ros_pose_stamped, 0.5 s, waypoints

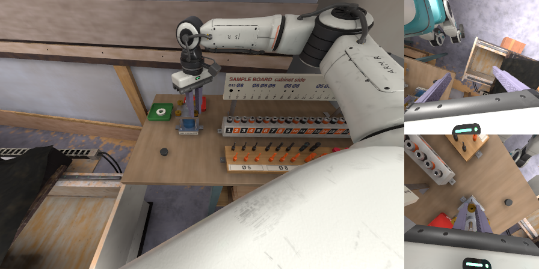R 524 -194 133, 0 0 -100, -22 98 0, 23. L 319 305 344, 0 0 -100, 0 100 0, 128. Base. Head -26 50. Camera 140 -35 489, 57 -29 -77, -45 -90 0
right_pose: {position: {x: 0.5241, y: -0.1940, z: 0.1328}, orientation: {x: -0.109, y: 0.994, z: 0.001, w: 0.000}}
right_gripper: {position: 0.0230}
left_pose: {position: {x: 0.3188, y: 0.3048, z: 0.3445}, orientation: {x: 0.001, y: -1.000, z: 0.000, w: 0.000}}
left_gripper: {position: 0.1280}
base: {forward: 0.0000, left: 0.0000, turn_left: 0.000}
head: {pan: -0.462, tilt: 0.874}

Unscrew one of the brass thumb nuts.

right_pose: {position: {x: 0.5236, y: -0.1934, z: 0.1361}, orientation: {x: -0.100, y: 0.995, z: -0.001, w: 0.000}}
right_gripper: {position: 0.0340}
left_pose: {position: {x: 0.3180, y: 0.3051, z: 0.3446}, orientation: {x: 0.001, y: -1.000, z: 0.000, w: 0.000}}
base: {forward: 0.0001, left: 0.0000, turn_left: 0.000}
